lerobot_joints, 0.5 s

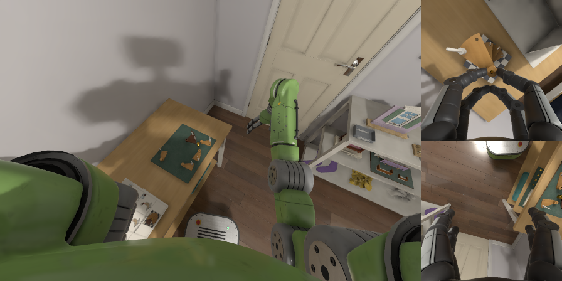R joints -2 6 73 31 124 142 37, 568 -177 277, 0 0 -100, 0 100 0, 126, tips 18 -74 147, 18 74 147, -18 74 147, -18 -74 147. L joints 93 22 30 54 110 159 45, 50 675 197, 0 -18 -98, -89 -46 9, 13, tips 19 14 146, 18 -15 146, -18 -8 146, -18 3 146. Torso joints 837. Base. Camera 101 14 870, 53 9 -85, 17 -99 0
{"right_j1.pos": -2.2, "right_j2.pos": 5.6, "right_j3.pos": 73.1, "right_j4.pos": 31.3, "right_j5.pos": 124.4, "right_j6.pos": 142.2, "right_j7.pos": 36.6, "right_grip.pos": 100, "right_thumb_x.pos": 18.4, "right_thumb_y.pos": -73.8, "right_thumb_z.pos": 146.7, "right_index_x.pos": 18.4, "right_index_y.pos": 73.6, "right_index_z.pos": 146.7, "right_middle_x.pos": -18.4, "right_middle_y.pos": 73.6, "right_middle_z.pos": 146.7, "right_ring_x.pos": -18.4, "right_ring_y.pos": -73.6, "right_ring_z.pos": 146.7, "left_j1.pos": 93.4, "left_j2.pos": 22.5, "left_j3.pos": 30.0, "left_j4.pos": 53.9, "left_j5.pos": 109.8, "left_j6.pos": 158.7, "left_j7.pos": 44.6, "left_grip.pos": 10, "left_thumb_x.pos": 18.6, "left_thumb_y.pos": 14.3, "left_thumb_z.pos": 146.2, "left_index_x.pos": 18.4, "left_index_y.pos": -14.6, "left_index_z.pos": 145.6, "left_middle_x.pos": -18.4, "left_middle_y.pos": -8.4, "left_middle_z.pos": 146.2, "left_ring_x.pos": -18.4, "left_ring_y.pos": 2.7, "left_ring_z.pos": 146.0, "t1.pos": 837.1, "forward.pos": 0.0, "left.pos": 0.0, "turn_left.pos": 0.0}

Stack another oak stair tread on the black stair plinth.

{"right_j1.pos": -2.1, "right_j2.pos": 5.6, "right_j3.pos": 73.0, "right_j4.pos": 31.3, "right_j5.pos": 124.4, "right_j6.pos": 142.2, "right_j7.pos": 36.6, "right_grip.pos": 100, "right_thumb_x.pos": 18.4, "right_thumb_y.pos": -73.8, "right_thumb_z.pos": 146.7, "right_index_x.pos": 18.4, "right_index_y.pos": 73.6, "right_index_z.pos": 146.7, "right_middle_x.pos": -18.4, "right_middle_y.pos": 73.6, "right_middle_z.pos": 146.7, "right_ring_x.pos": -18.4, "right_ring_y.pos": -73.6, "right_ring_z.pos": 146.7, "left_j1.pos": 93.6, "left_j2.pos": 25.4, "left_j3.pos": 21.0, "left_j4.pos": 54.1, "left_j5.pos": 121.8, "left_j6.pos": 145.3, "left_j7.pos": 56.5, "left_grip.pos": 0, "left_thumb_x.pos": 18.7, "left_thumb_y.pos": 1.3, "left_thumb_z.pos": 141.2, "left_index_x.pos": 14.4, "left_index_y.pos": 4.5, "left_index_z.pos": 137.6, "left_middle_x.pos": -18.4, "left_middle_y.pos": 10.7, "left_middle_z.pos": 137.1, "left_ring_x.pos": -18.4, "left_ring_y.pos": -15.3, "left_ring_z.pos": 136.0, "t1.pos": 837.1, "forward.pos": -0.2, "left.pos": 0.1, "turn_left.pos": 0.0}
